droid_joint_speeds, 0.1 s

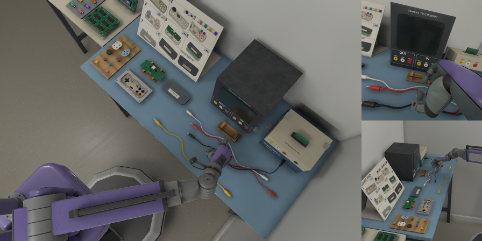R joints 39 78 30 57 -51 -44, 608 -244 62, 31 42 -85, 94 -25 22, 9, tips 17 28 104, 18 67 105, 7 36 87, -8 31 78, -19 32 70. Torso joints 607. Base. Camera 370 -277 1056, 22 21 -95, 64 -77 -2

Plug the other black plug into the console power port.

[-0.13, 0.09, 0.051, -0.47, -0.61, 0.33, 0.91, 0.000, 0.000, 0.000, 0.000, 0.000, 0.000, 0.000, 0.000, 0.000, 0.000, 0.000, 0.000, 0.000, 0.000, 0.000, 0.000, 0.000, 0.000, 0.00]
